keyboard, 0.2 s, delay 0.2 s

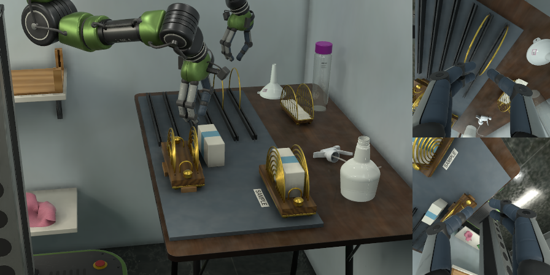R -18 625 1459, 0 100 0, -50 0 -86, 28, tips 0 -23 145, 12 22 146, -12 22 146. L 96 708 2131, -16 98 -10, 83 19 52, 20, tips 0 19 146, 12 -18 147, -12 -18 147. Base. Camera 888, 0 43 90, 100 -1 0

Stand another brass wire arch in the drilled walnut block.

L> d1 f11 x1
